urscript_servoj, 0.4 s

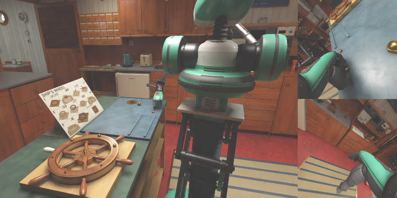R joints 91 0 -46 62 36 -101 40, 596 14 471, 0 0 -100, 100 0 0, 96, tips 15 -12 123, 21 106 124, 4 106 125, -13 107 122, -28 104 102. L joints 91 5 144 67 33 70 -33, 337 446 5, 0 0 -100, 99 17 0, 9, tips 17 -30 106, 18 -63 108, 7 -44 75, -10 -40 66, -21 -39 59. Torso joints 376. Base. Camera -876 -70 558, 85 40 -34, 42 -91 -2
servoj([1.5841, 0.0008, -0.8093, 1.0753, 0.6278, -1.7669, 0.7067]) # right
rq_move(0) # right
set_thumb([0.015, -0.012, 0.123]) # right
set_index([0.021, 0.106, 0.124]) # right
set_middle([0.004, 0.106, 0.125]) # right
set_ring([-0.013, 0.107, 0.122]) # right
set_little([-0.028, 0.104, 0.102]) # right
servoj([1.5879, 0.0853, 2.5047, 1.1781, 0.5830, 1.2279, -0.5796]) # left
rq_move(232) # left
set_thumb([0.017, -0.030, 0.106]) # left
set_index([0.018, -0.063, 0.108]) # left
set_middle([0.007, -0.044, 0.075]) # left
set_ring([-0.010, -0.040, 0.066]) # left
set_little([-0.021, -0.039, 0.059]) # left
set_torso([0.376])
set_base([0.000, 0.000, 0.0000])

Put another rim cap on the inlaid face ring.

servoj([1.5846, -0.0001, -0.8095, 1.0735, 0.6278, -1.7662, 0.7063]) # right
servoj([1.5869, 0.0860, 2.5048, 1.1762, 0.5830, 1.2283, -0.5795]) # left
rq_move(244) # left
set_thumb([0.018, -0.032, 0.106]) # left
set_index([0.018, -0.060, 0.108]) # left
set_middle([0.006, -0.044, 0.075]) # left
